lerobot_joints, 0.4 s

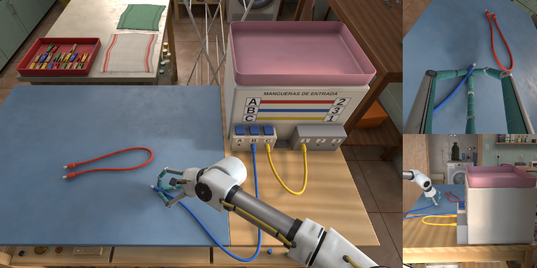R joints 49 94 -55 137 107 -39 53, 456 -225 12, 27 66 -71, 93 -38 0, 9, tips 0 -14 197, 11 7 196, -3 6 194. Torso joints 259. Camera 90 -315 771, 61 -7 -79, -12 -99 0
{"j1.pos": 49.3, "j2.pos": 93.9, "j3.pos": -55.4, "j4.pos": 137.4, "j5.pos": 107.4, "j6.pos": -39.2, "j7.pos": 53.3, "grip.pos": 5, "thumb_x.pos": 0.0, "thumb_y.pos": -14.1, "thumb_z.pos": 196.8, "index_x.pos": 10.9, "index_y.pos": 6.7, "index_z.pos": 195.8, "middle_x.pos": -3.1, "middle_y.pos": 5.5, "middle_z.pos": 193.8, "t1.pos": 259.3}

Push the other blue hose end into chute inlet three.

{"j1.pos": 48.9, "j2.pos": 93.7, "j3.pos": -55.8, "j4.pos": 137.5, "j5.pos": 106.8, "j6.pos": -39.1, "j7.pos": 53.5, "grip.pos": 0, "thumb_x.pos": 0.0, "thumb_y.pos": -10.7, "thumb_z.pos": 196.9, "index_x.pos": 6.1, "index_y.pos": 3.4, "index_z.pos": 196.0, "middle_x.pos": -4.1, "middle_y.pos": 2.7, "middle_z.pos": 196.0, "t1.pos": 258.9}
